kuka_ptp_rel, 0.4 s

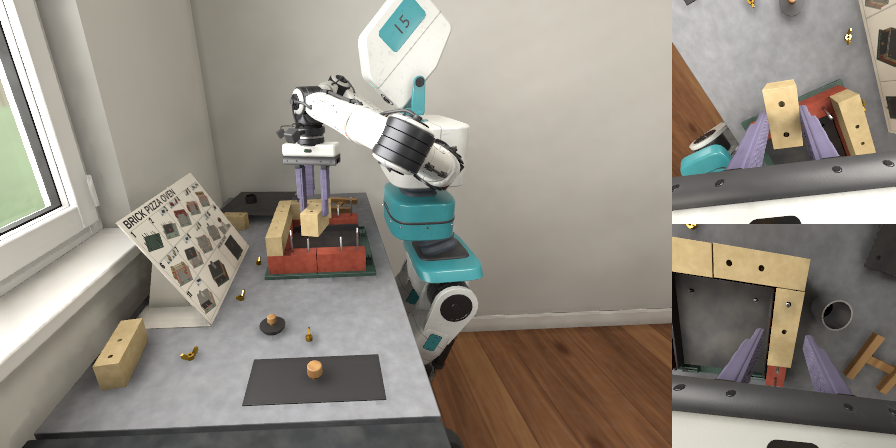R joints 129 27 -113 109 -58 78 72, 385 -92 169, 0 -1 -100, -1 -100 1, 59. L joints 127 59 -100 117 116 -101 -47, 360 255 217, 0 1 -100, 96 -29 0, 44. Torso joints 355. Base. Camera 321 1106 521, -1 -93 -37, -100 3 -3

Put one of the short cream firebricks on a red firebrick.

L: PTP_REL {A1 -1.29, A2 -1.67, A3 5.56, A4 7.64, A5 3.82, A6 1.06, A7 -23.10}
L: GRIP(33.6)
